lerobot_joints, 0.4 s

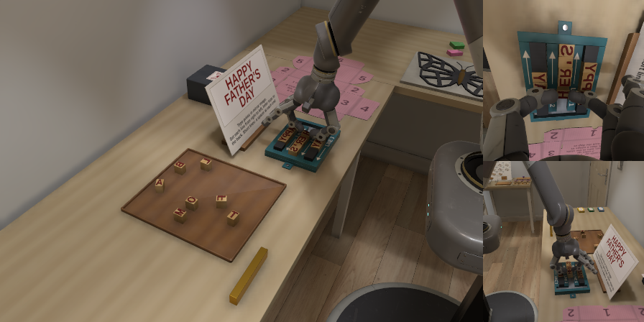R joints 5 27 -29 126 28 32 -62, 464 -223 44, 14 -2 -99, 98 -14 14, 16, tips 0 -21 158, 30 109 168, 0 18 161, -30 110 169. Torso joints 693. Camera 294 713 697, 28 -73 -63, -93 -36 0
{"j1.pos": 4.8, "j2.pos": 26.8, "j3.pos": -29.3, "j4.pos": 125.6, "j5.pos": 27.8, "j6.pos": 32.3, "j7.pos": -62.1, "grip.pos": 11, "thumb_x.pos": 0.0, "thumb_y.pos": -21.4, "thumb_z.pos": 157.8, "index_x.pos": 30.3, "index_y.pos": 109.3, "index_z.pos": 168.3, "middle_x.pos": 0.0, "middle_y.pos": 18.2, "middle_z.pos": 160.5, "ring_x.pos": -30.3, "ring_y.pos": 110.0, "ring_z.pos": 168.5, "t1.pos": 693.2}

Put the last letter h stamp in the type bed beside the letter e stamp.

{"j1.pos": 1.0, "j2.pos": 30.7, "j3.pos": -32.2, "j4.pos": 121.2, "j5.pos": 21.3, "j6.pos": 39.2, "j7.pos": -57.4, "grip.pos": 1, "thumb_x.pos": 0.0, "thumb_y.pos": -19.4, "thumb_z.pos": 156.8, "index_x.pos": 30.3, "index_y.pos": 109.3, "index_z.pos": 169.0, "middle_x.pos": 0.0, "middle_y.pos": 14.8, "middle_z.pos": 159.1, "ring_x.pos": -30.3, "ring_y.pos": 109.0, "ring_z.pos": 168.8, "t1.pos": 693.2}
